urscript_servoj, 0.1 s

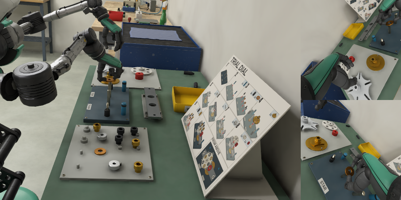R joints 111 23 -81 101 66 -71 57, 549 83 77, 2 10 -99, 89 44 6, 16, tips 17 25 107, 18 67 109, 6 44 65, -10 42 57, -22 42 52. L joints 128 81 -89 97 102 -76 -9, 543 385 138, 0 0 -100, -89 45 0, 35, tips 15 -21 124, 23 -72 125, 6 -72 125, -10 -40 66, -21 -39 60. Torso joints 134. Base. Camera 576 -1062 505, 11 91 -40, 99 -8 9
servoj([1.9338, 0.3984, -1.4205, 1.7608, 1.1552, -1.2478, 0.9866]) # right
rq_move(212) # right
set_thumb([0.017, 0.025, 0.107]) # right
set_index([0.018, 0.067, 0.109]) # right
set_middle([0.006, 0.044, 0.065]) # right
set_ring([-0.010, 0.042, 0.057]) # right
set_little([-0.022, 0.042, 0.052]) # right
servoj([2.2297, 1.4129, -1.5506, 1.6871, 1.7851, -1.3184, -0.1616]) # left
rq_move(161) # left
set_thumb([0.015, -0.021, 0.124]) # left
set_index([0.023, -0.072, 0.125]) # left
set_middle([0.006, -0.072, 0.125]) # left
set_ring([-0.010, -0.040, 0.066]) # left
set_little([-0.021, -0.039, 0.060]) # left
set_torso([0.134])
set_base([0.000, 0.000, 0.0000])

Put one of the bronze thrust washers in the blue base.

servoj([1.9244, 0.4054, -1.4150, 1.7547, 1.1658, -1.2380, 0.9786]) # right
rq_move(250) # right
set_thumb([0.017, 0.028, 0.105]) # right
set_index([0.019, 0.061, 0.107]) # right
set_middle([0.006, 0.044, 0.064]) # right
set_little([-0.021, 0.042, 0.052]) # right
rq_move(160) # left
set_index([0.024, -0.072, 0.125]) # left
set_base([0.000, 0.000, 0.0004])
